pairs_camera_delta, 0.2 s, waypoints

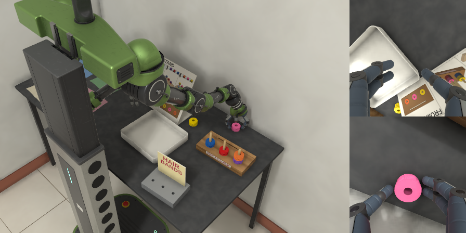R 336 51 1995, 1 73 69, -98 -13 15, 53, tips 0 -36 145, 12 35 146, -12 35 146. L -209 -89 1942, 0 73 68, -1 -68 73, 50, tips 0 34 145, 12 -33 146, -12 -33 146. Base. Camera 2214, 0 -73 -69

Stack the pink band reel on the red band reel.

R: position x=+0 y=+0 z=+0 grip=-9 thumb thumb_x=+0 thumb_y=+5 thumb_z=+0 index index_x=+0 index_y=-5 index_z=+0 middle middle_x=+0 middle_y=-5 middle_z=+0 | L: position x=+0 y=+0 z=+0 grip=-1 thumb thumb_x=+0 thumb_y=+0 thumb_z=+0 index index_x=+0 index_y=+0 index_z=+0 middle middle_x=+0 middle_y=+0 middle_z=+0 | base forward=+0 left=+0 turn_left=+0.0
